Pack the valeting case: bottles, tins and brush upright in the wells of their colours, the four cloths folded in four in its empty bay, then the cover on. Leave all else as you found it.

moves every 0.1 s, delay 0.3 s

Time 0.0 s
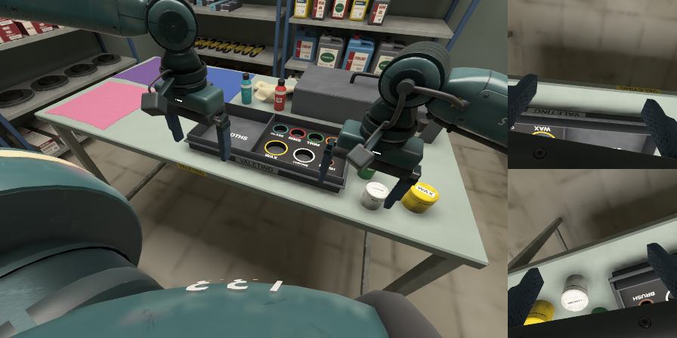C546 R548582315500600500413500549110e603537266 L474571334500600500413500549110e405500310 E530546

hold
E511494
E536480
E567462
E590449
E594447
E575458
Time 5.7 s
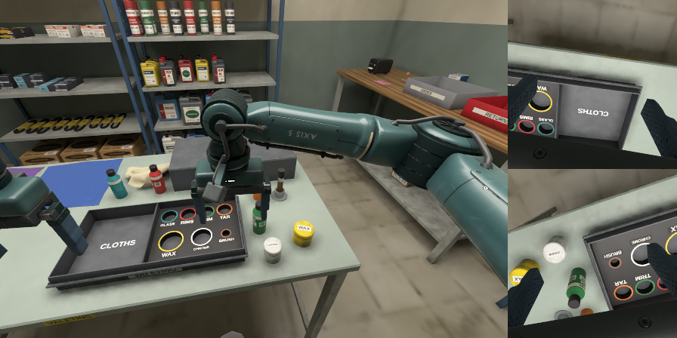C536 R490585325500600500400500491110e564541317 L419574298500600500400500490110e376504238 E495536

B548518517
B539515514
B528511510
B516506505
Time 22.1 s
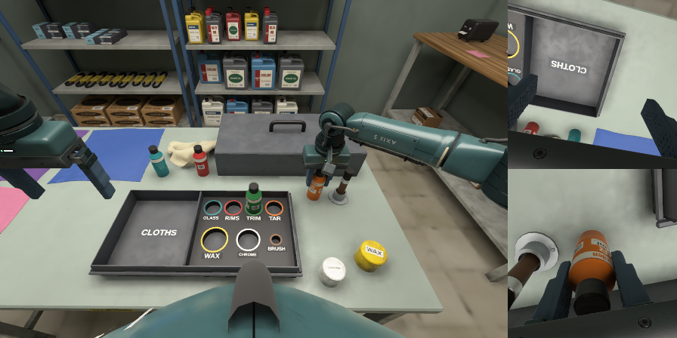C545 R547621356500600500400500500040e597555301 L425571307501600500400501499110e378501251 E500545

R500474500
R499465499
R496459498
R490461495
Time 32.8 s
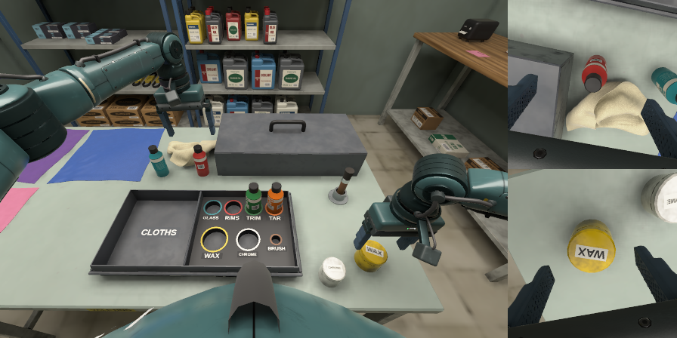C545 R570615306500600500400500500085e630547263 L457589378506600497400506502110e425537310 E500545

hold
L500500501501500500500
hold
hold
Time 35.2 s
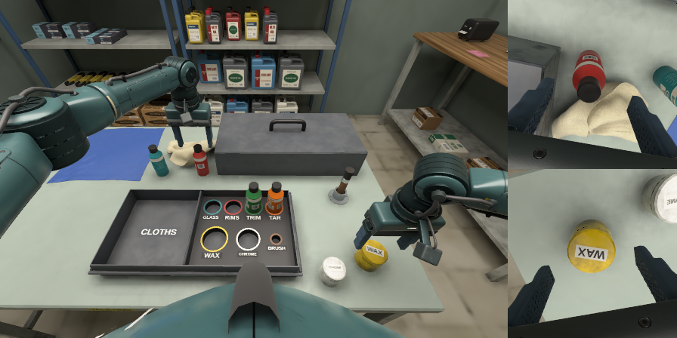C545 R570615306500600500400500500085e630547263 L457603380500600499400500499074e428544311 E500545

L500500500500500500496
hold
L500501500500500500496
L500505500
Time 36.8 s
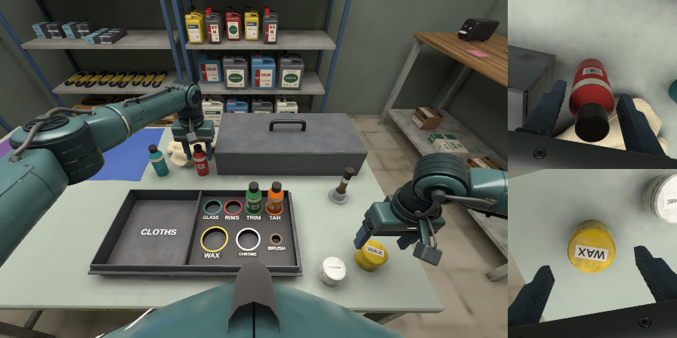C545 R570615306500600500400500500085e630547263 L457618380500600500400500500054e432552310 E500545

hold
L500500500500500500496
hold
hold
L500500500500500500496
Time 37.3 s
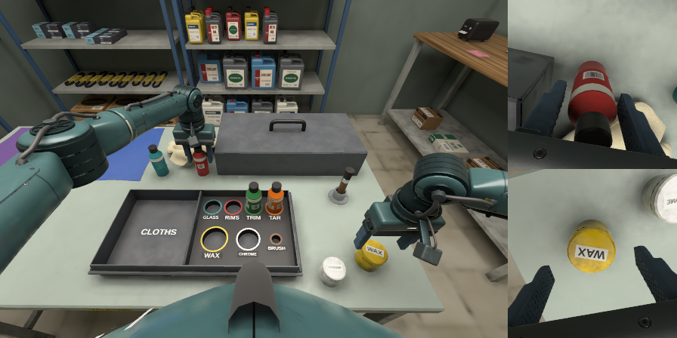C545 R570615306500600500400500500085e630547263 L457619380500600500400500500054e432552310 E500545

hold
L500500500500500500496
hold
L500500500500500500496
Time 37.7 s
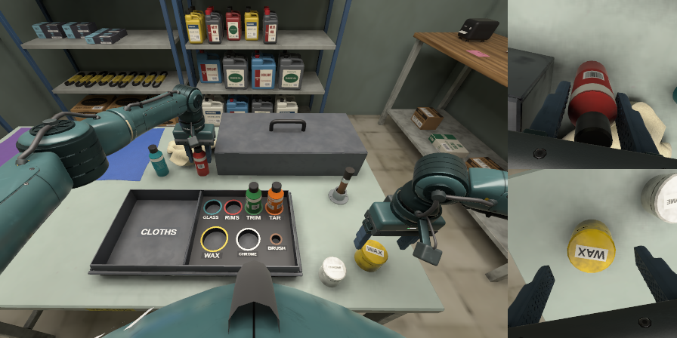C545 R570615306500600500400500500085e630547263 L457619380500600500400500500046e432552310 E500545

hold
L500500500500500500496
hold
hold
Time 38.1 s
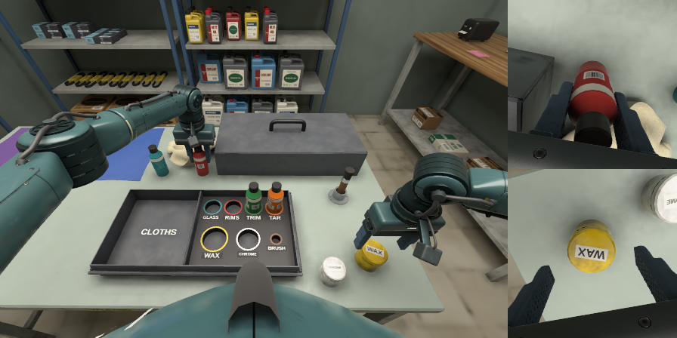C545 R570615306500600500400500500085e630547263 L457619380500600500400500500040e432552310 E500545

L500493500e499493501
L500484500
L500471500
L501463499
L504459495
L508462488499500500500
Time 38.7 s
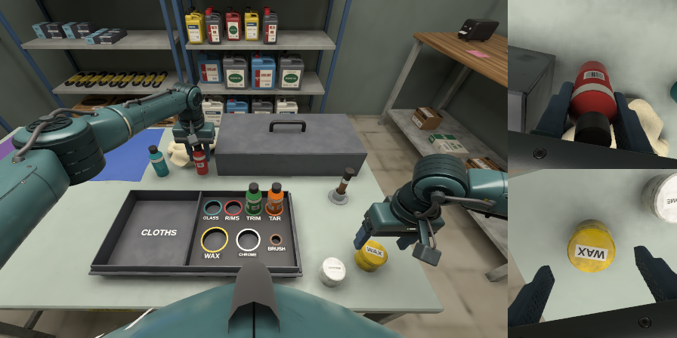C545 R570615306500600500400500500085e630547263 L457616380500600500400500500040e430549310 E500545

L514475476e480486496
L521489466e477491494
L523498460e480496495
L524500459e484499495
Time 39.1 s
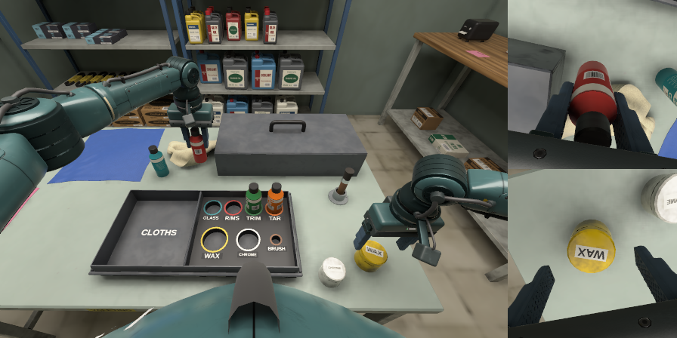C545 R570615306500600500400500500085e630547263 L460599376500600500400500500040e423541309 E500545

L525500459
L524501460
L524501460
L525503462
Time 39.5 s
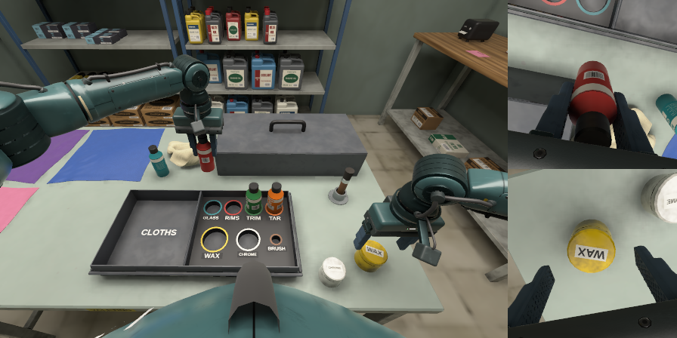C545 R570615306500600500400500500085e630547263 L470597359499600500400499500040e416540307 E500545

L525510471500500499500
L524517481e511505504
L517521491e510508503
L508520497e508511502
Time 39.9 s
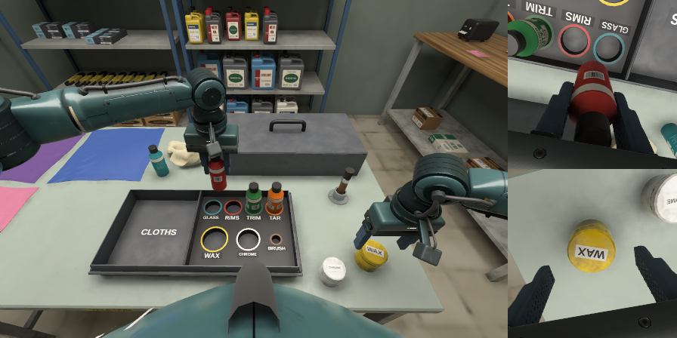C545 R570615306500600500400500500085e630547263 L480598343499600500400499500040e415542307 E500545

L502519499e503511500
L500515500e502507500
L500508500e501504500
hold
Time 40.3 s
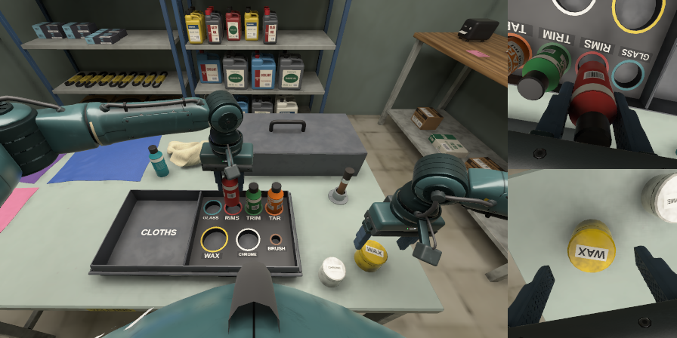C545 R570615306500600500400500500085e630547263 L486608339499600500400499500040e419546308 E500545

hold
hold
hold
L500503501
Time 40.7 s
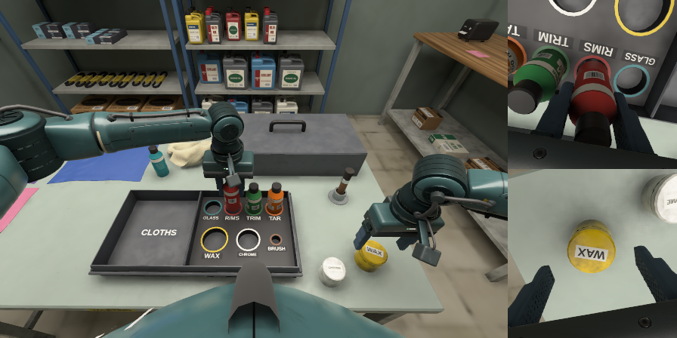C545 R570615306500600500400500500085e630547263 L486611339500600500400500500040e419547308 E500545

L500507501
L500509500
L500509500
L500508500
L500508500
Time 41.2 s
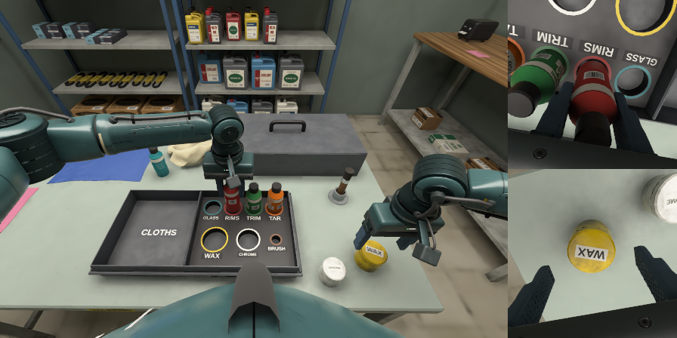C545 R570615306500600500400500500085e630547263 L486613340500600500400500500040e419548308 E500545

L500508500
L500508500
hold
hold
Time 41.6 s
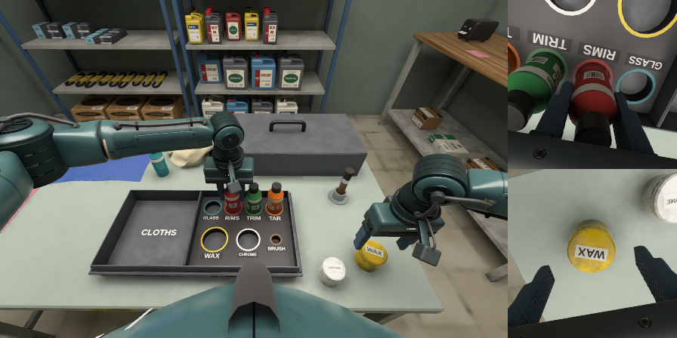C545 R570615306500600500400500500085e630547263 L486617340500600500400500500040e419550308 E500545

hold
hold
L500500500500500500510
L500500500500500500508
hold
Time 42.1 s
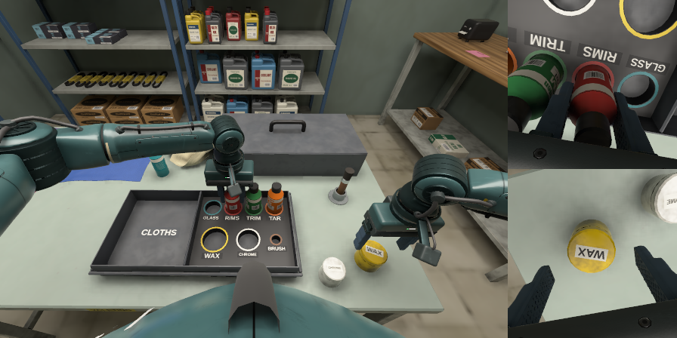C545 R570615306500600500400500500085e630547263 L486618340500600500400500500040e420551307 E500545

hold
hold
hold
L500493500
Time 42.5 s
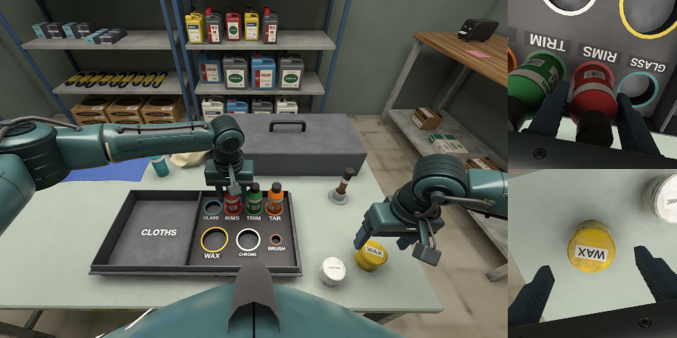C545 R570615306500600500400500500085e630547263 L486618340500600500400500500048e420551307 E500545

L500485500
L500476500
L500470500e497483501
L499465501e497480501
L496465503499500500503e496481500
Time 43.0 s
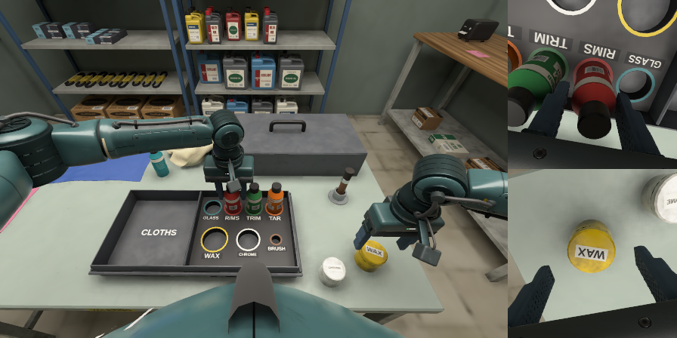C545 R570615306500600500400500500085e630547263 L486612340500600500400500500048e419548308 E500545

L484474511
L470486519500500500504
L462495523
L461499524
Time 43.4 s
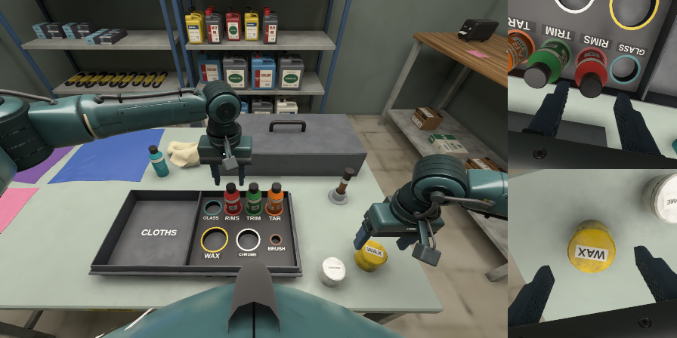C545 R570615306500600500400500500085e630547263 L483598342500600500400500500051e416541308 E500545

L461501525
L461501525500500500504
L461500524
L461500524500500501500e493496497
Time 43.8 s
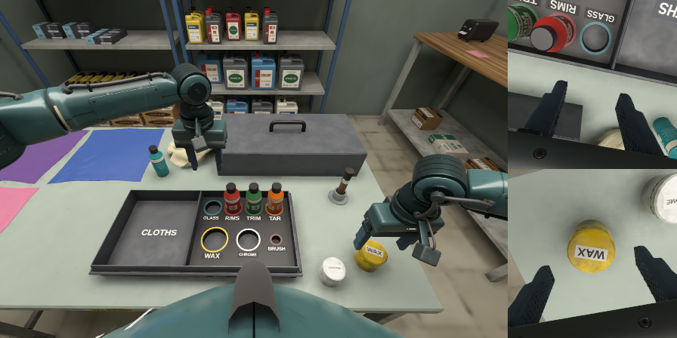C545 R570615306500600500400500500085e630547263 L467597352500600500400500500052e409541304 E500545

L461501525
L462500525500500501505
L461500524
L461500524
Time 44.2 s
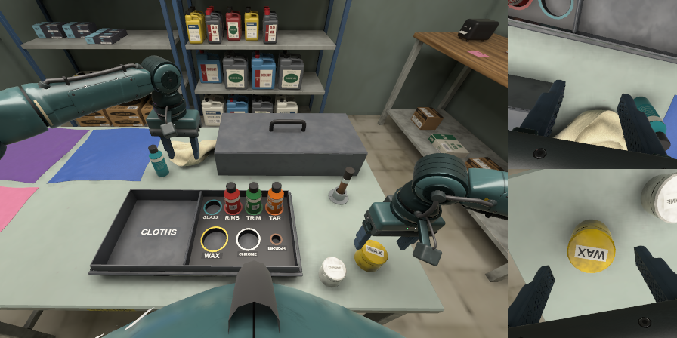C545 R570614306500600500400500500085e630547263 L450596363500600500400500500056e405539302 E500545

L462500524
L464501523501500500503
L470506519
L478511514500500501500
